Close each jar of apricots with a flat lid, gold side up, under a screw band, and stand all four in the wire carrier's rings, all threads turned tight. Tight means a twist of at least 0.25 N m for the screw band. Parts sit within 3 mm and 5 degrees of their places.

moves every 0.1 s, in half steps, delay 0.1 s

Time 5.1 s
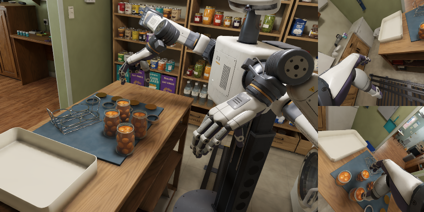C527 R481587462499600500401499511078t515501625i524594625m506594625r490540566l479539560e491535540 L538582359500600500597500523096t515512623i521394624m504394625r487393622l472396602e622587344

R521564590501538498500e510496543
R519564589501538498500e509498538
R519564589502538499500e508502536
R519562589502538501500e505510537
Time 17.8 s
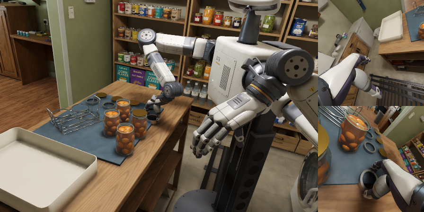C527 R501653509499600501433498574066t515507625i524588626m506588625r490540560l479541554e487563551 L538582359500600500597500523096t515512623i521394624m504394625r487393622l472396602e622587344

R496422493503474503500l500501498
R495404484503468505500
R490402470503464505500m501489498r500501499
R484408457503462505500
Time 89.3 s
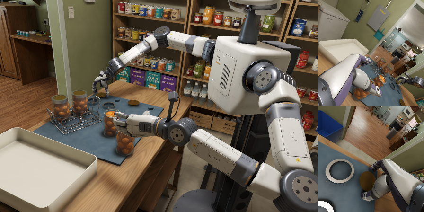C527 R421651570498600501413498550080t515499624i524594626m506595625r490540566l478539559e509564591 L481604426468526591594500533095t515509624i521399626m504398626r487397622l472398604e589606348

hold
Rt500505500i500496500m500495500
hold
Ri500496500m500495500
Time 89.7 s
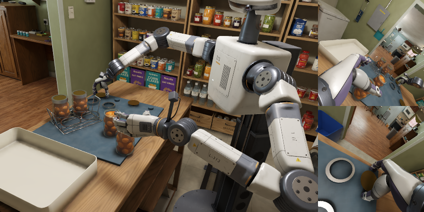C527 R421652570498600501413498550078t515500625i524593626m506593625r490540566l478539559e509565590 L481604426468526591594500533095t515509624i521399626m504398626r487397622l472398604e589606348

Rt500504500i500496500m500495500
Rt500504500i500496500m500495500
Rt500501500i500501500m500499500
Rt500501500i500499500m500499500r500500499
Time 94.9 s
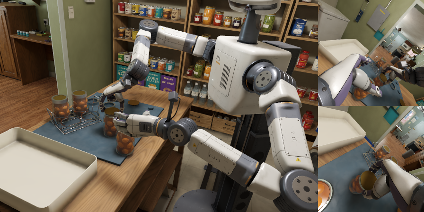C527 R455626472499600500401499514066t515506624i524587626m506587625r490541564l479539557e488551548 L481604426468526591594500533095t515509624i521399626m504398626r487397622l472398604e589606348

Rt500494500i500506500m500507500r500500501l500500501
Rr500500502
Rm500502500l500500502
hold
hold
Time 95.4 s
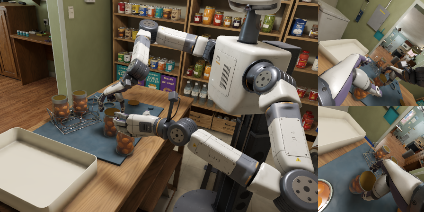C527 R455625472499600500401499514079t515500624i524594626m506594625r490541566l479539559e488551548 L481604426468526591594500533095t515509624i521399626m504398626r487397622l472398604e589606348

R499476504t500496500i500504500m500504500
R492454512
R478442539
R463450568
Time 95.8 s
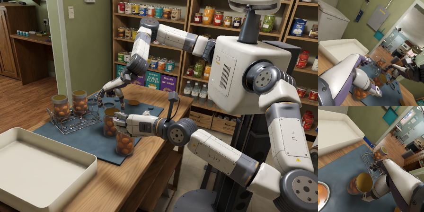C527 R454619474498600500401498514087t515496624i524597626m506597625r490541566l479539560e488549550 L481604426468526591594500533095t515509624i521399626m504398626r487397622l472398604e589606348

R450468589500498500500
R444488600
R442504601
R442512601e533510569
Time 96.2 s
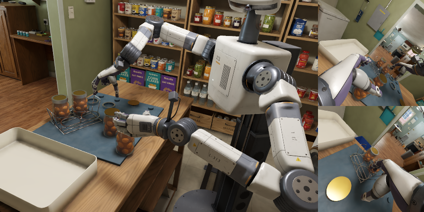C527 R444614493499600500401499513087t515496624i524598626m506598625r490541566l479539560e494547565 L481604427468526591594500533095t515509624i521399626m504398626r487397622l472398604e589606348

R444516600
R442516600499500502500
R442516601499498502500
R442518601
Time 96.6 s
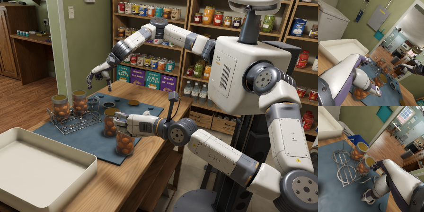C527 R432617514498600500401498513087t515496624i524598626m506598625r490541566l479539560e501550578 L481604426468526591594500533095t515509624i521399626m504398626r487397622l472398604e589606348

R444522600
R446530596
R447542591e510518516
R452558584502498501500e504520507
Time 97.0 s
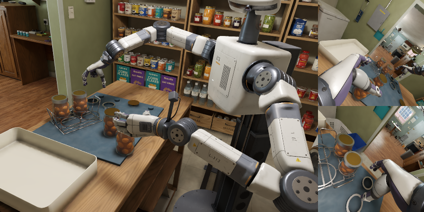C527 R420622534498600500401498512087t515496624i524598626m506598625r490541566l479539560e506555586 L481604426468526591594500533095t515509624i521399626m504398626r487397622l472398604e589606348

R463576568e496526499
R472590550
R486582527
R495564509499500502500
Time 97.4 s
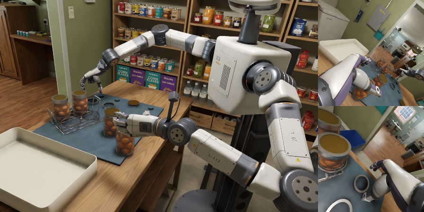C527 R413638548498600501401498511087t515496624i524598626m506598625r490541566l479539560e505560586 L481604427468526591594500533095t515509624i521399626m504398626r487397622l472398604e589606348

R500536500
hold
hold
hold
R500500500
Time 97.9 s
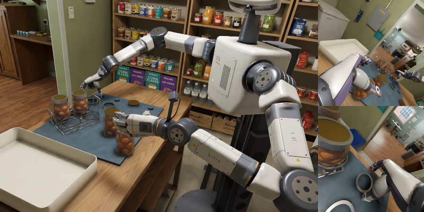C527 R413645548498600500401498511087t515496624i524598626m506598625r490541566l479539560e504564585 L481604426468526591594500533095t515509624i521399626m504398626r487397622l472398604e589606348

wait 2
R500516500
R501532498
R501540498501500498500
R501536498
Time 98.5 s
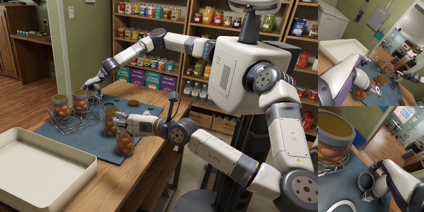C527 R413650548498600500401498511087t515496624i524598626m506598625r490541566l479539560e503566583 L481604426468526591594500533095t515509624i521399626m504398626r487397622l472398604e589606348

R501522498
R500508500
hold
Rt500506500i500495500m500494500
Rt500512500i500489500m500488500
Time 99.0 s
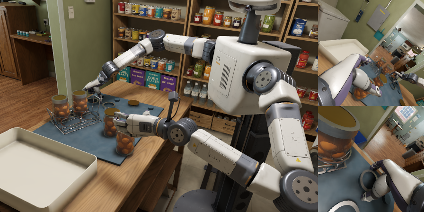C527 R413653548498600500401498511087t515496624i524598626m506598625r490541566l479539560e502568583 L481604426468526591594500533095t515509624i521399626m504398626r487397622l472398604e589606348

Rt500512500i500489500m500488500
Rt500502500i499500500m500499500
Rt500508500i500498500m500497499r500500499l500500499
Rt500517500i499494500m500493499r500500497l500500497
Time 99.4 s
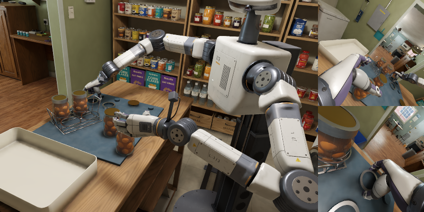C527 R413653548498600500401498511069t515504624i524589626m506589625r490541566l479539560e502568583 L481604426468526591594500533095t515509624i521399626m504398626r487397622l472398604e589606348

Rt501522499i500490500m500489499
Rt501520499r500500497l501500497
Rt501521498i499489500m500487499r500500497l501501498
Rl501501498
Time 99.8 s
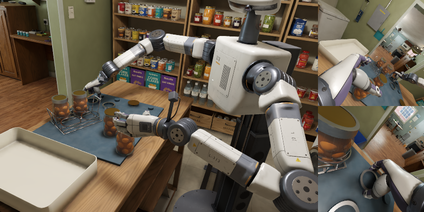C527 R413653548498600500401498511066t515507625i524588626m506589625r490541563l479540557e502568583 L481604426468526591594500533095t515509624i521399626m504398626r487397622l472398604e589606348

Rr500500497l500500498
R500496500l500500498
R500478500500494500500r499500497l500500498
R501456498499488502500
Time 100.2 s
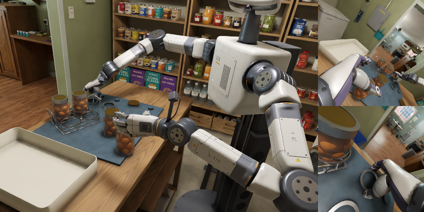C527 R413652548498600500401498511066t515507625i523588626m506588625r491541559l479540553e503567583 L481604426468526591594500533095t515509624i521399626m504398626r487397622l472398604e589606348

R504430495499482502500r500501498l500501498
R507412490499476502500
R513400479499472502500
R521404467499468504500r499501499l500501499
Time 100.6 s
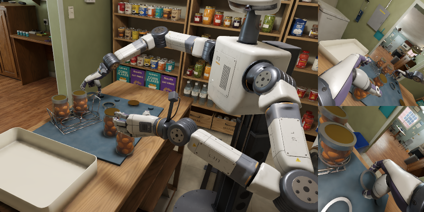C527 R413640547497600500400497499066t515507625i523588626m506588625r490541557l478541552e506562587 L481604427468526591594500533095t515509624i521399626m504398626r487397622l472398604e589606348

R530416449499464504500e521468519
R538434436499464504500
R547450422499464504500
R551468415499466502500
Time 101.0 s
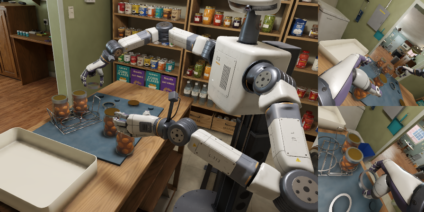C527 R419622537494600499404494474066t515507625i523588626m506588625r490542556l478542551e511556591 L481604427468526591594500533095t515509624i521399626m504398626r487397622l472398604e589606348

R552482411499466502500
R553492409498468501500
R555498408497470503500e488490486
R555498408497472503500
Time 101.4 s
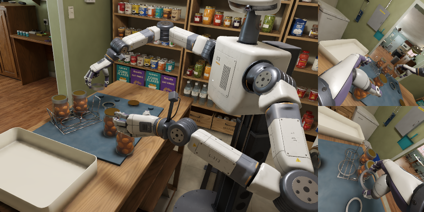C527 R430617519493600497413492452066t515507625i523588626m506588625r490542556l478542551e510555591 L481604426468526591594500533095t515509624i521399626m504398626r487397622l472398604e589606348

R555498408498472501500
R555500408498470501500
R553500409498470501500
R553498408498470501500
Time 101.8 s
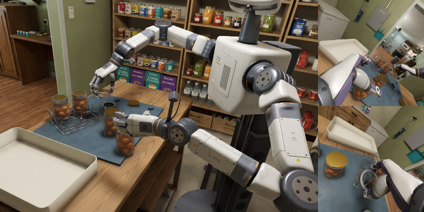C527 R441617499492599493425489435066t515507625i523588626m506588625r490542556l478542551e507553587 L481604426468526591594500533095t515509624i521399626m504398626r487397622l472398604e589606348

R552498411498472501500e472492462
R550498417498474501500e474492463
R541498433498478501500e479492466
R530500449498484501500
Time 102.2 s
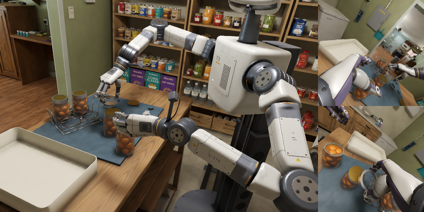C527 R452616481492599491440488421066t515507625i523588626m506588625r490542556l478542551e501552579 L481604426468526591594500533095t515509624i521399626m504398626r487397622l472398604e589606348

R514500473498492501500
R505500491498496499500
hold
hold
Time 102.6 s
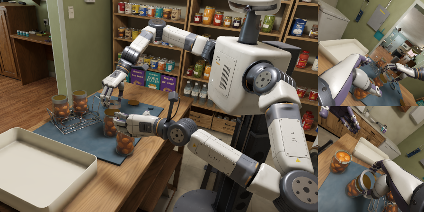C527 R456616473492599489446486417066t515507625i523588626m506588625r490542556l478542551e498552575 L481604426468526591594500533095t515509624i521399626m504398626r487397622l472398604e589607348

hold
R500500500
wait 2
R499520502
R499536502
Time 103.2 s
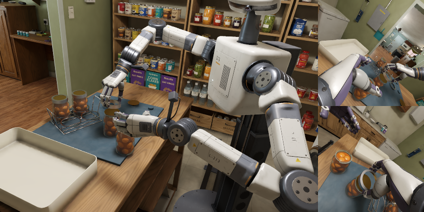C527 R456616474492599488446486417066t515507625i523588626m506588625r490542556l478542551e499552576 L481604426468526591594500533095t515509624i521399626m504398626r487397622l472398604e589607348

R499536502500502500500
R498520499
R497508495
R496504493
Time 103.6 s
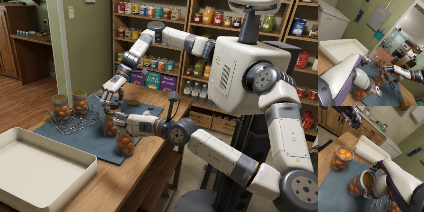C527 R456623474492599488446486417066t515507625i523588626m506588625r490542556l478542551e498555575 L481604427468526591594500533095t515509624i521399626m504398626r487397622l472398604e589607348

R496504493507500496500
R496506493516500490500
R497508495518500489500
R499510498515500492500
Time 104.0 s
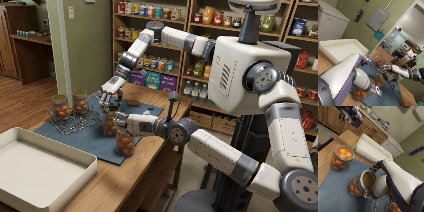C527 R455624473495600493445492417066t515507625i523588626m506588625r490542556l478542551e496554571 L481604427468526591594500533095t515509624i521399626m504398626r487397622l472398604e589607348

R500508500508500494500
hold
hold
hold
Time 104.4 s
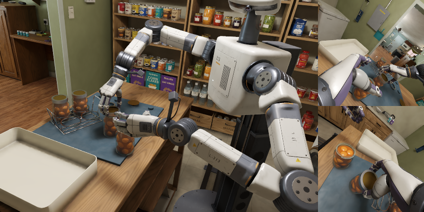C527 R455625473500600500445500417066t515507625i523587626m506588625r490542556l478542551e494553568 L482604427468526591594500533095t515509624i521399626m504398626r487397622l472398604e589607348

hold
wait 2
R500502500502528501500t502530496i499486499m500485497r500501500e496502493
R500504500502558501500t502532495i499485499m500484497
R500504500500580500500
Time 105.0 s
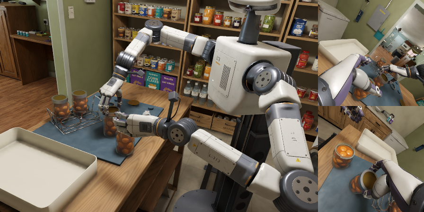C527 R455625473500600500440500420066t515507625i524587626m506588625r490542556l478542551e494553568 L481603426468526591594500533095t515509624i521399626m504398626r487397622l472398604e589606348

R500502500500594500500t502530496
R500502500500606500500t501527496i499487499m499485498
R498502501500614500500t501525497
R499502502500616500500t501524497i498488499m500486498e473502402
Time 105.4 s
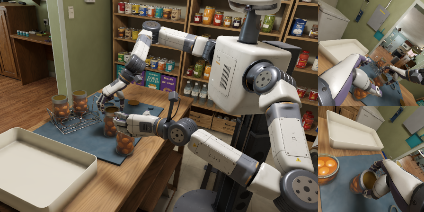C527 R455625472500600500404500473065t515508625i524587625m507588625r490543556l478542551e490554559 L481604426468526591594500533095t515509624i521399626m504398626r487397622l472398604e589606348

R500502500502616499500t501523498i498490500m500488499
R500502500502616499500t501521498i499491500
R502502501501616498500t501520498m500489499e490512401
R502502501500614500500e501478402
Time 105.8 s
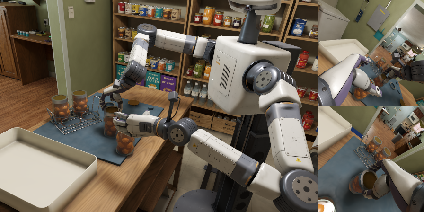C527 R455625473500600500415500553066t515507625i524587625m506588625r490543556l478542551e486556539 L481604426468526591594500533095t515509624i521399626m504398626r487397622l472398604e589606348

R502502501500616500500e505480409
R501502498500616500500e507498423
R501502498500616500500e507514442
R500502500500616500500e508510448
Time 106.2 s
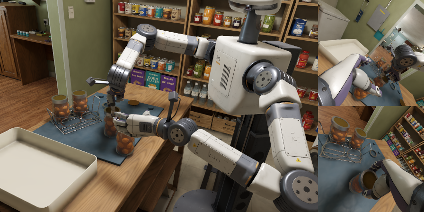C527 R455626473500600500492500600066t516507624i524588625m507588625r490543556l478542551e487555518 L481604426468526591594500533095t515509624i521399626m504398626r487397622l472398604e589606348

R500500500498616499500
R501500498498614499500
R498502499498614499500
R498502501500614500500
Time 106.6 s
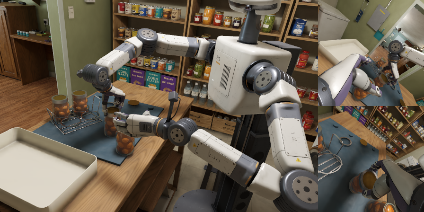C527 R456626473500600500561500579066t516507624i524588625m507588625r490543556l478542551e487559514 L481604426468526591594500533095t515509624i521399626m504398626r487397622l472398604e589606348

R498502501499616502500
R498502501499616502500e490504572
R498500501499616502500
R498502501499612502500
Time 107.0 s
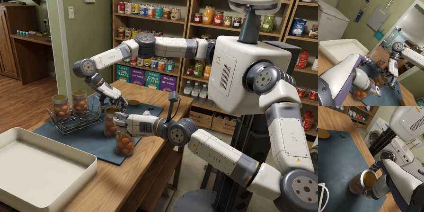C527 R455626472500600500600500508066t515507624i524588625m507588625r490543556l478542551e485563522 L481604426468526591594500533095t515509624i521399626m504398626r487397622l472398604e589606348

R499500502498602501500
R499500502498582501500t501512499i499494500m500493499
R500500500498546499500t500502500i500499500m500499500
R500500500499516502500t500498500i500502500m500502500
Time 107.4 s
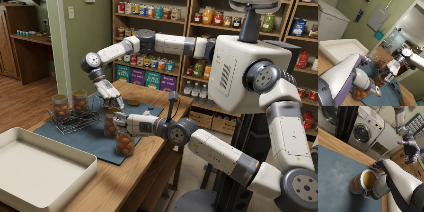C527 R455626473500600500581500441066t515507624i524588625m507588625r490543556l478542551e486562542 L481604427468526591594500533095t515509624i521399626m504398626r487397622l472398604e589606348

Rt500497500i500504500m500504500
Rt500492500i500508500m500508500r500499501l500499501
Rt500492500m500506500r500498504
Rt500495500i500503500m500502500r500499504l501498505
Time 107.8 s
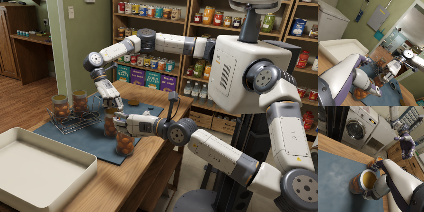C527 R455626472500600500576500435075t515503624i524592625m507593625r490542556l478542551e486562545 L481604426468526591594500533095t515509624i521399626m504398626r487397622l472398604e589606348

Rr500499507l501499503
R500500500500486500500t500501500l501499506
R500500500500452500500r500499505
R499500498500418500500r500500502l500499504
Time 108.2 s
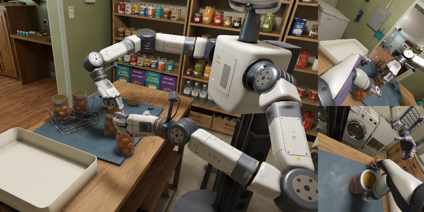C527 R455626473500600500578500438083t515498624i524596625m507595625r490541563l479540556e486562544 L481604427468526591594500533095t515509624i521399626m504398626r487397622l472398604e589606348

R499502498502396501500r500500501
R501502498502386501500
R502500499502384501500
R502498501502382501500
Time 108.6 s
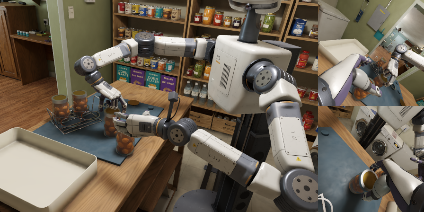C527 R455626473499600499600501500082t515498624i524596625m507595625r490540566l478539559e485563525 L481604426468526591594500533095t515509624i521399626m504398626r487397622l472398604e589606348

R499500502502382501500
R500500500502384499500
R500500500502384501500
R500500500502384501500
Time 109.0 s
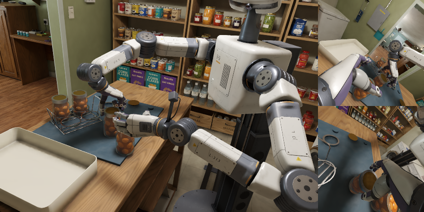C527 R455626473500600500559500581082t515498624i524596625m507595625r490540566l478539559e487558514 L481604426468526591594500533095t515509624i521399626m504398626r487397622l472398604e589606348

R499500502500386500500
R500500500500384500500e501454532
R500500500500386500500
R500500500500386500500
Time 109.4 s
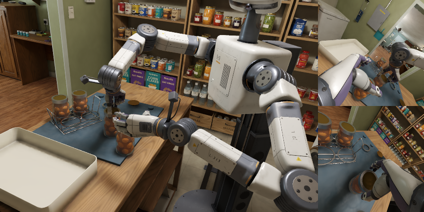C527 R455626473500600499489500599082t515498624i524596625m507595625r490540566l478539559e487552519 L481604426468526591594500533095t515509624i521399626m504398626r487397622l472398604e589606348

R500498500500384500500
R502500501500386500500
R502500501500384500500e510470585
R502500501500384500500
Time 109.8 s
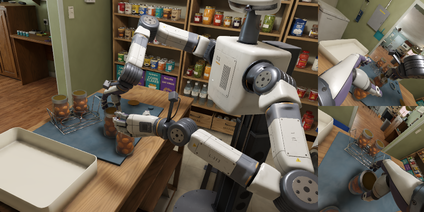C527 R455626472500600500420500560082t515498624i524596625m507595625r490540566l478539559e487544532 L481603426468526591594500533095t515509624i521399626m504398626r487397622l472398604e589606348

R502500501500386500500
R500502500500388500500
R498500501500396500500
R498500501498420499500
